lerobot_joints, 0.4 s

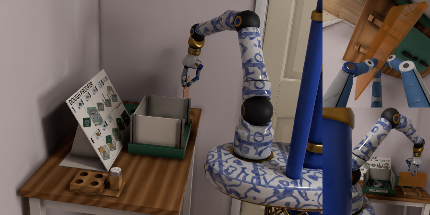R joints 81 29 25 86 -6 63 -52, 316 -449 182, 14 -1 -99, 99 -9 14, 8, tips 0 -5 146, 13 9 148, -13 9 148. Torso joints 502. Base. Camera 317 1367 767, 6 -93 -36, -100 -8 4
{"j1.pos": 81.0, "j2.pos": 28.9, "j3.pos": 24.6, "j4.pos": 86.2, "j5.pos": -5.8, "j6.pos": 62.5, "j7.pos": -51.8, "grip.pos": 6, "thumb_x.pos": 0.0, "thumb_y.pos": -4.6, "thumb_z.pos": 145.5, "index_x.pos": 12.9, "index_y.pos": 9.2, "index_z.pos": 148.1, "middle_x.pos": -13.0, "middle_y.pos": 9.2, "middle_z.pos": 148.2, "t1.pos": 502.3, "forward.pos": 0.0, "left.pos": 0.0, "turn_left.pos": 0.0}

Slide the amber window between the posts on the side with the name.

{"j1.pos": 84.3, "j2.pos": 20.9, "j3.pos": 24.9, "j4.pos": 81.2, "j5.pos": -1.7, "j6.pos": 74.8, "j7.pos": -55.5, "grip.pos": 0, "thumb_x.pos": 0.0, "thumb_y.pos": 14.1, "thumb_z.pos": 134.3, "index_x.pos": 5.1, "index_y.pos": -6.0, "index_z.pos": 141.2, "middle_x.pos": -5.1, "middle_y.pos": -6.0, "middle_z.pos": 141.4, "t1.pos": 502.3, "forward.pos": 0.1, "left.pos": 0.1, "turn_left.pos": 0.0}
